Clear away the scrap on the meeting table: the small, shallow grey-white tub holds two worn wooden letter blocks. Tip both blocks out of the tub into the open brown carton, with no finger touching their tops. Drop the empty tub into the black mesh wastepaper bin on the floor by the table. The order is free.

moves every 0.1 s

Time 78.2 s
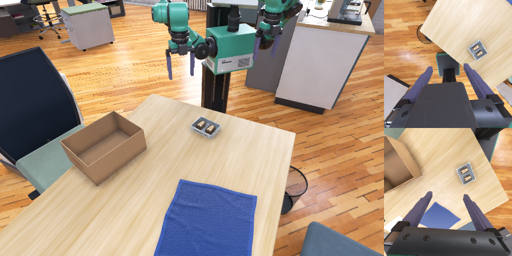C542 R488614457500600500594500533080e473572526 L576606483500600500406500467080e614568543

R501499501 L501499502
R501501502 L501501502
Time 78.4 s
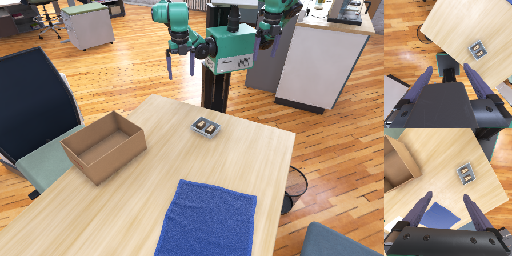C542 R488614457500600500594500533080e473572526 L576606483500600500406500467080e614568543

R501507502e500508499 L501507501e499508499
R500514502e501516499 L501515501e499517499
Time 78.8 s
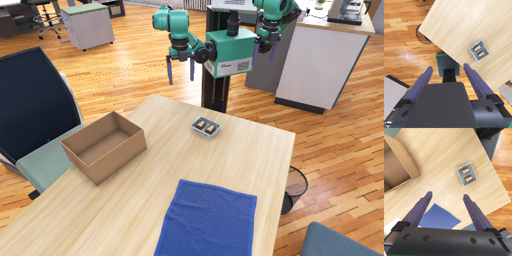C542 R488620457500600500594500533080e473577526 L576612483500600500406500467080e614574543

R501525501e498522500 L501525502e502521500
R500521501e499521499 L501522502e501521500
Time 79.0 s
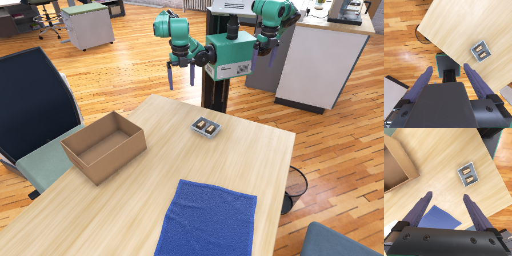C542 R488626457500600500594500533080e473582526 L576618483500600500406500467080e615579543

R500518502e500520499 L501519502e500521499
R501518502e501520499 L501518501e499521499
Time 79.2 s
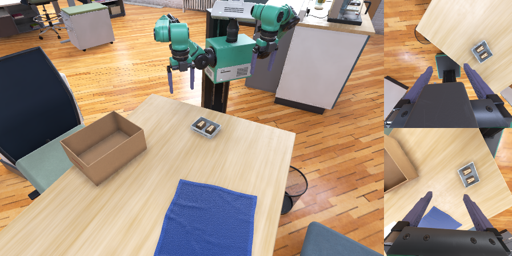C542 R488631457500600500594500533080e473586526 L576624483500600500406500467080e615583543

R501519502e501520499 L500519501e499521499
R501519501e501520499 L500519501e499521499
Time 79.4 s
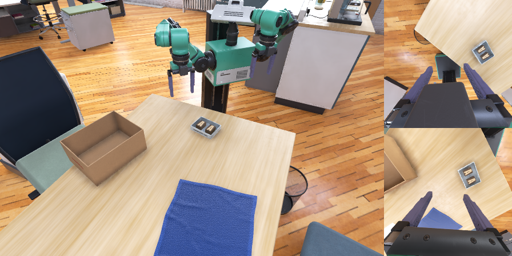C542 R488636457500600500594500533080e473591526 L576628483500600500406500467080e615587543

R500518501e501520499 L501519502e499521500
R501517501e501521499 L501518502e499521500
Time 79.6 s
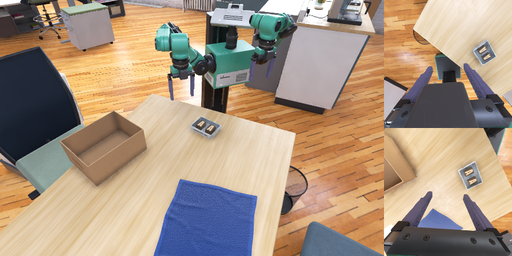C542 R488640457500600500594500533080e473595526 L576632483500600500406500467080e615592543

R501514502e502520498 L501514501e497521499
R501508502e502513499 L500507501e496514499
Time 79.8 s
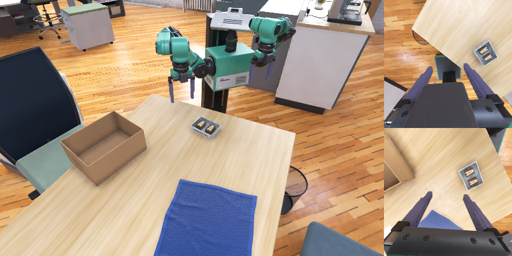C542 R488643457500600500594500533080e473600526 L576635483500600500406500467080e614596543

R500502501 L500502502
hold
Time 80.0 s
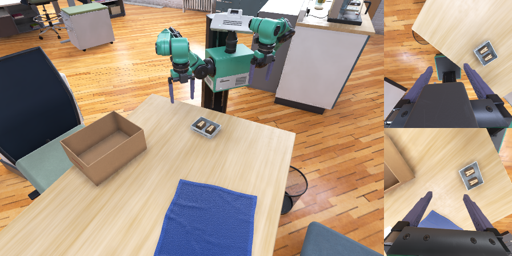C542 R488643457500600500594500533080e473601526 L576635483500600500406500467080e614598543

hold
L501500501
R501499501500500500486
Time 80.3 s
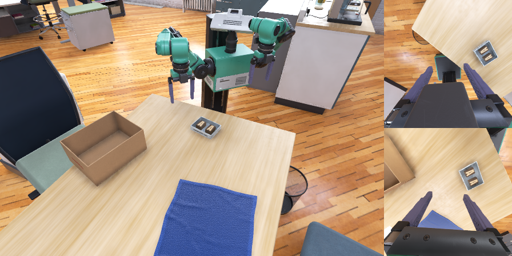C542 R488643457500600500594500533080e473601526 L576635483500600500406500467080e614597543

R500504501499497499500
R498511500498493497472
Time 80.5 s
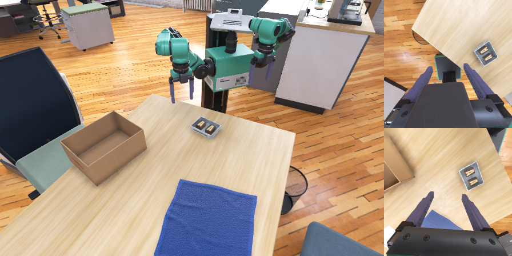C542 R488644457501600500594499535066e473601526 L576635483500600500406500467080e614597543

R497517499498490495500
R498521499498487495486
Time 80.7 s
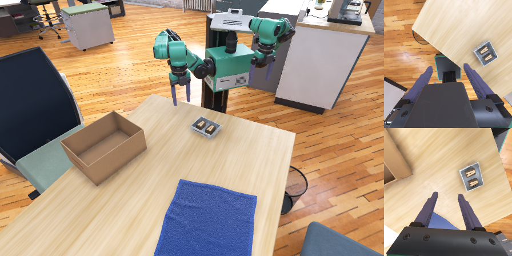C542 R487648457505600499591496542052e470603527 L576635483500600500406500467080e614597543

R502524500497485495500
R507527502497484495487
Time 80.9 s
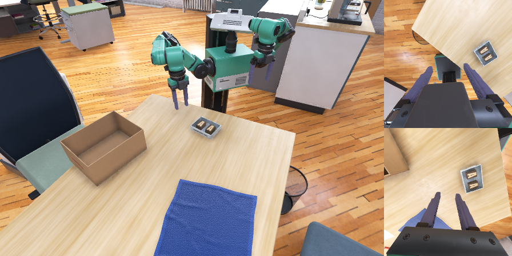C542 R487653456509600497585494552038e466607527 L576635483500600500406500467080e614597543

R514528505498483496500
R522528509498483498488
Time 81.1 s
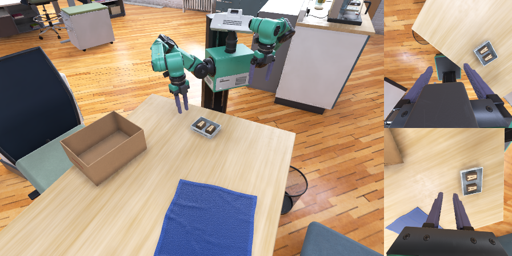C542 R490659457512599497578492562025e463610528 L576635483500600500406500467080e614597543

R528527513498484501500
R531526515498486503500
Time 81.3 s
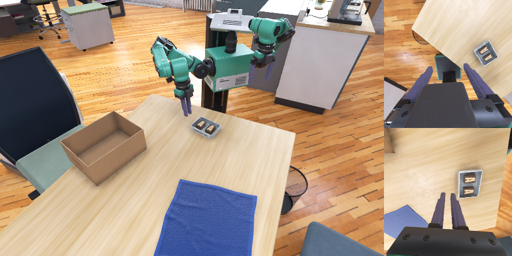C542 R496666459512599497570494571013e461612528 L576635483500600500406500467080e614597543

R530525515498489504500
R525526513498493503500
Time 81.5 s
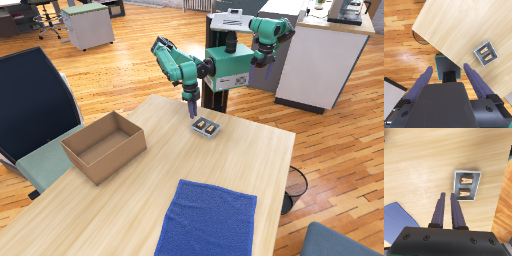C542 R502671462509600497563497577013e461612527 L576635483500600500406500467080e614597543

R518525510499496502500
R514522508499497502500
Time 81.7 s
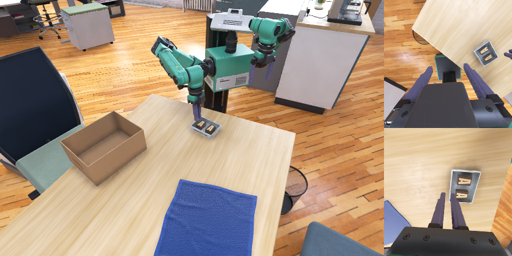C542 R506677464507600496561499579013e462612527 L576635483500600500406500467080e614597543

R509515505
R504506503
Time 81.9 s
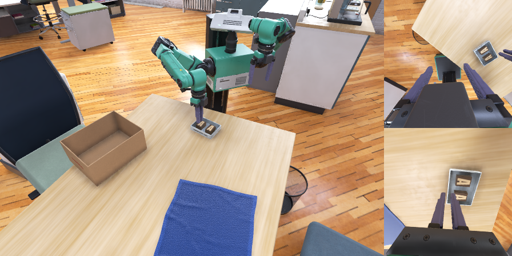C542 R509681465506600495560500580013e462611526 L576635483500600500406500467080e614597543

hold
hold
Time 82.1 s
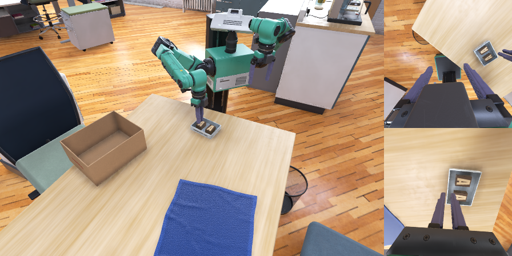C542 R509681465506600495560500580013e462612526 L576635483500600500406500467080e614597543

hold
hold
hold
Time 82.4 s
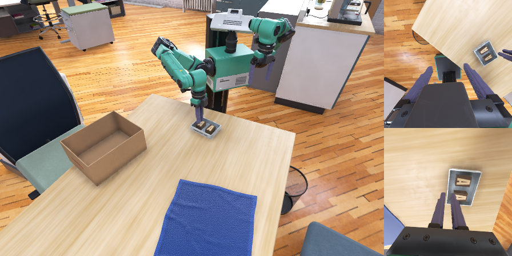C542 R509681465506600495560500580013e462612526 L576635483500600500406500467080e614597543

R501498502
hold
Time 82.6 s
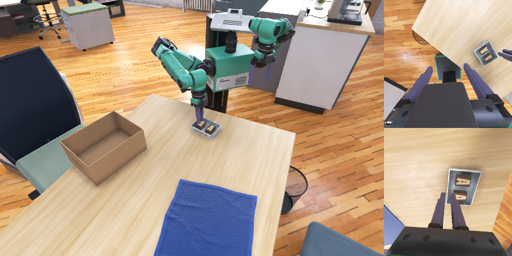C542 R509681465506600495560500580013e462612526 L576635483500600500406500467080e614597543

hold
R500501501
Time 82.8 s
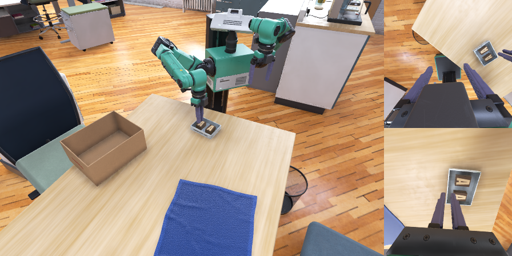C542 R509681465506600495560500580013e462612526 L576635483500600500406500467080e614597543

R501512500
R502523499e499507490
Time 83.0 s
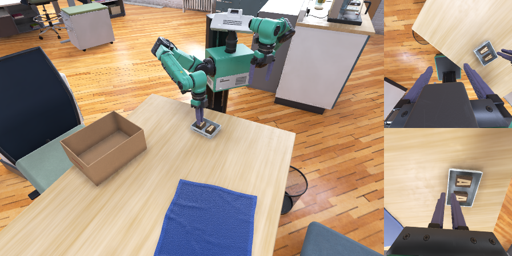C542 R509685465506600496560500580013e462612525 L576635483500600500406500467080e614597543

R502527499e499508489
R502525499e499507490
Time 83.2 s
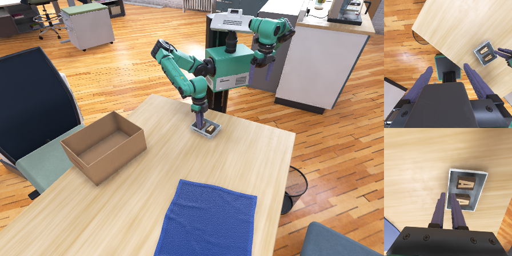C542 R509691465506600496560500580013e462614523 L576635483500600500406500467080e614597543

R502522500
R502518500
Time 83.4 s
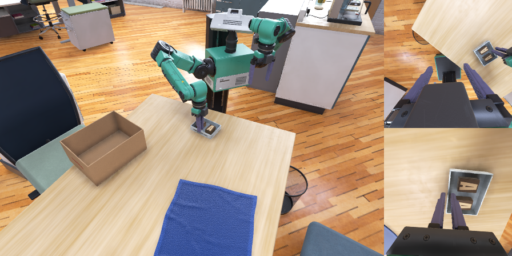C542 R510695464506600496560500580013e462615521 L576635483500600500406500467080e614597543

R501514500
R501510501
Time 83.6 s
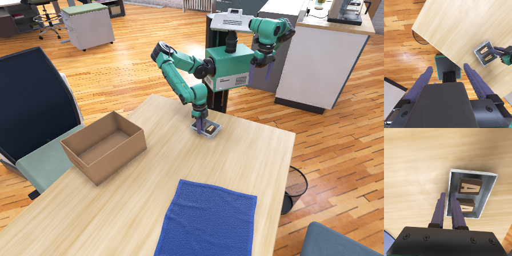C542 R510698464506600496560500580013e462616520 L576635483500600500406500467080e614597543

R501505501
R500501501
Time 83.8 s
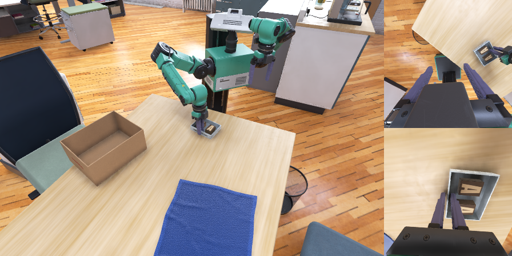C542 R510699464506600496560500580013e462616519 L576635483500600500406500467080e614597543

hold
R500499501500500500487
hold
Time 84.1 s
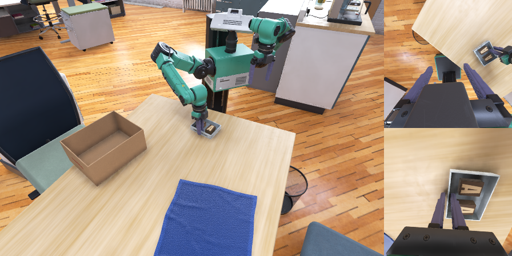C542 R510699464506600496560500580008e462616519 L576635483500600500406500467080e614597543

hold
hold
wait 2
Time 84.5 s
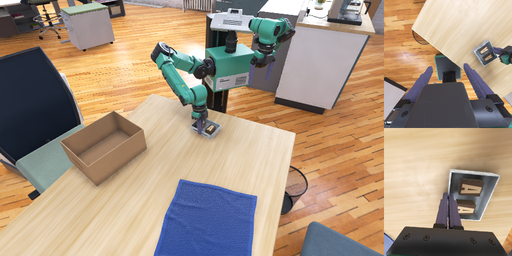C542 R510699464506600496560500580002e462616519 L576635483500600500406500467080e614597543

R502485502
R501471501
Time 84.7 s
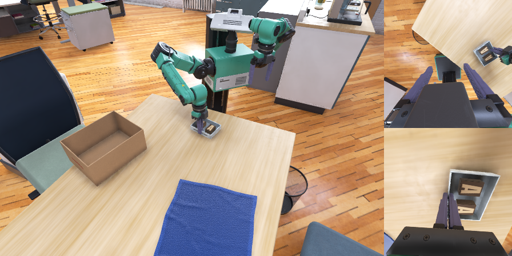C542 R510697464506600496560500580002e462615520 L576635483500600500406500467080e614597543

R495462497498500501500
R486460492496499502500
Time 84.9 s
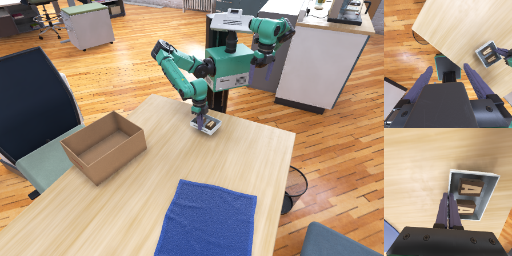C542 R509690464506600494560501580002e462614522 L576635483500600500406500467080e614597543

R474464483493499504500
R463471476491499505500
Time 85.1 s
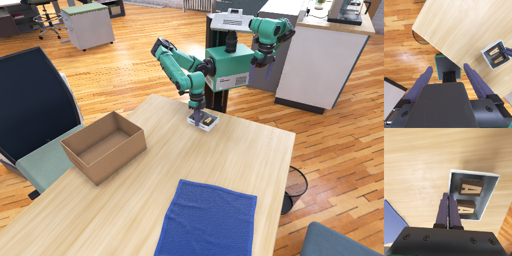C542 R506683462504600491559504581002e461612526 L576635483500600500406500467080e614597543

R458475473490499506500
R457475473489498506500
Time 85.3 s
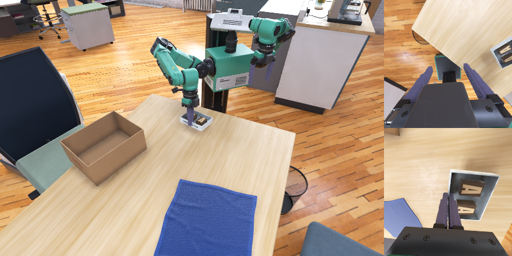C542 R495676454500598483558514580002e460613528 L576635483500600500406500467080e614597543

R457473475489499507500
R457472477489499507500
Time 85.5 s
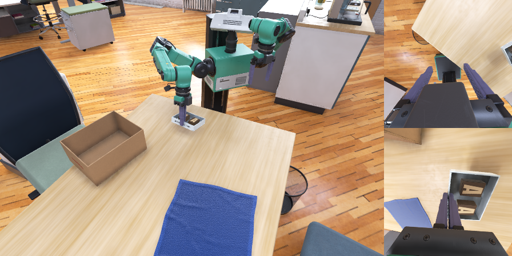C542 R485671449496597475556523580002e460613530 L576635483500600500406500467080e614597543

R456472477488499507500
R455472477488499507500
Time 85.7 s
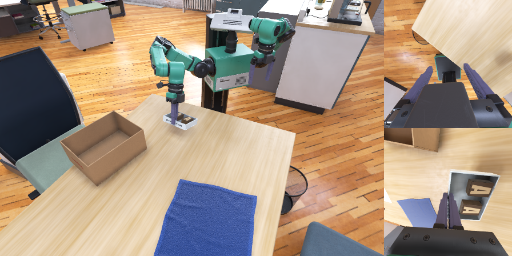C542 R476665444492594467554532578002e459613532 L576635483500600500406500467080e614597543

R455473478488499507500
R455473479488499507500
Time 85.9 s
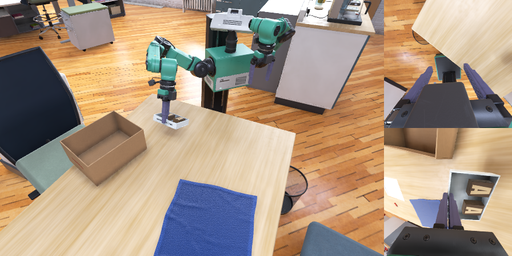C542 R468661440489591461552539576002e458614534 L576635483500600500406500467080e614597543

R454473480487499508500
R453473481487500509500
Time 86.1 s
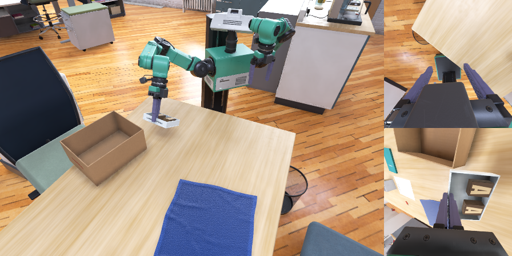C542 R456654434483585451548551572002e457615535 L576635483500600500406500467080e614597543

R452474481487500509500
R451477481486499508500
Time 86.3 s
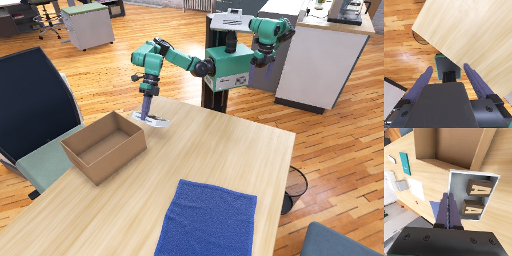C542 R445649430478579443545560567002e456616535 L576635483500600500406500467080e614597543

R450480481485499509500
R450483481485500510500
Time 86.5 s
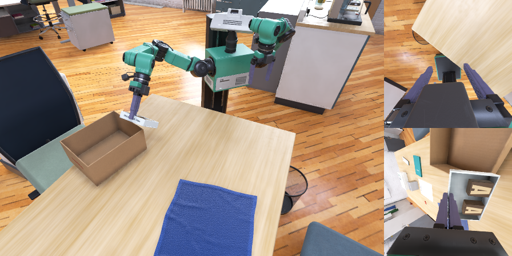C542 R435645426474572435540569560002e455619535 L576635483500600500406500467080e614597543

R451487482485500510500
R454490483485500510500
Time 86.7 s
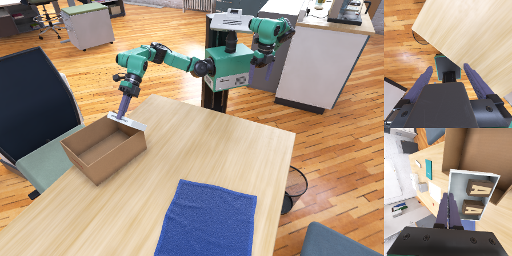C542 R424642422470562428535578552002e453622534 L576635483500600500406500467080e614597543

R460493485486500509500
R467495488488501508500
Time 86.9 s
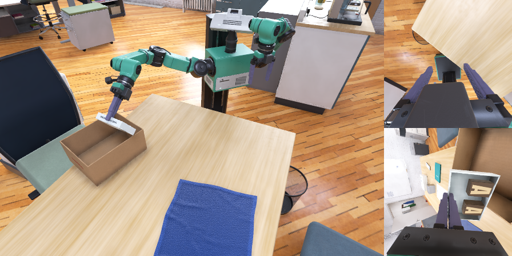C542 R415641419466553422530585544002e452626534 L576635483500600500406500467080e614597543

R481497494493501505500
R495498498497500502500
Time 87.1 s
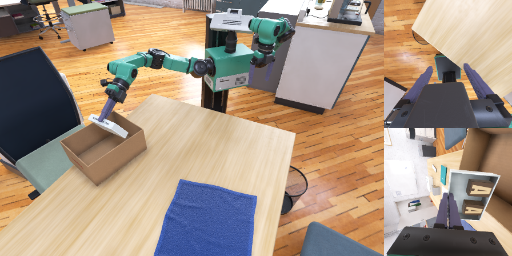C542 R409641417464547419526588539002e451628533 L576635483500600500406500467080e614597543

hold
hold
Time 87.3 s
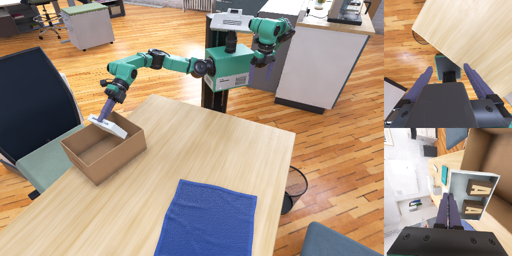C542 R410640416464546419526589539002e451629533 L576635483500600500406500467080e614597543

hold
hold
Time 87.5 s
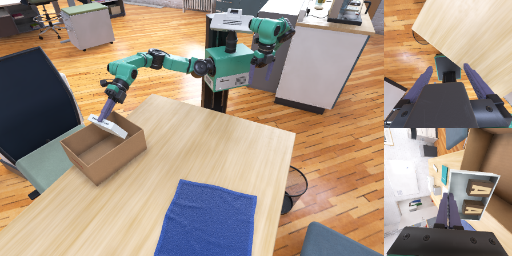C542 R410640416464546419526589539002e451629533 L576635483500600500406500467080e614597543

R491497499495500503500
R481495497490501507500
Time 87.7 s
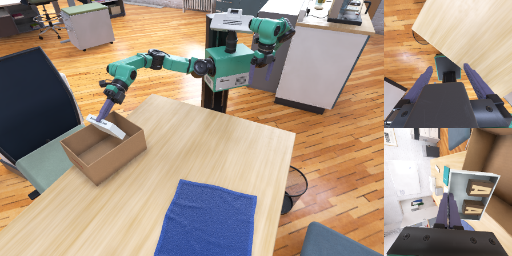C542 R407640416462541417523591534002e450629533 L576635483500600500406500467080e614597543

R477495496487501509500
R477495497486501510500
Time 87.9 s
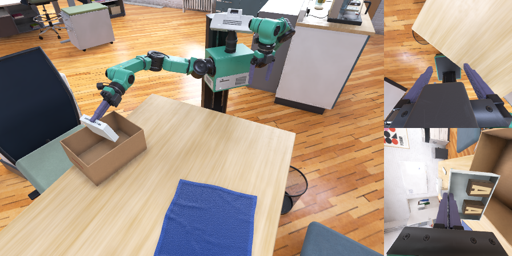C542 R402639415459530414517595525002e450632534 L576635483500600500406500467080e614597543

R480496500486502510500
R484497503485502510500
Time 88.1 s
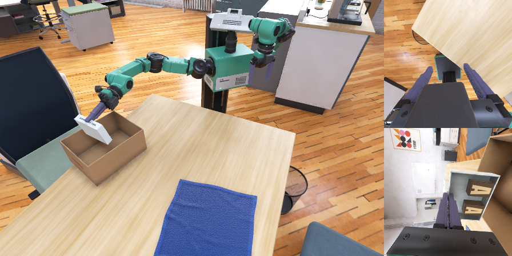C542 R398639414457521412512598517002e449634535 L576635483500600500406500467080e614597543

R489497506485501511500
R493498510486500512500
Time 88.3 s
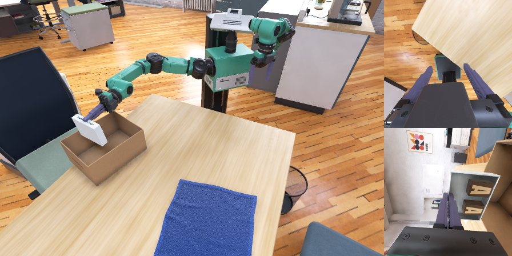C542 R395639416455504411501600504002e448636536 L576635483500600500406500467080e614597543

R498499515486499512500
R503498518487498512500
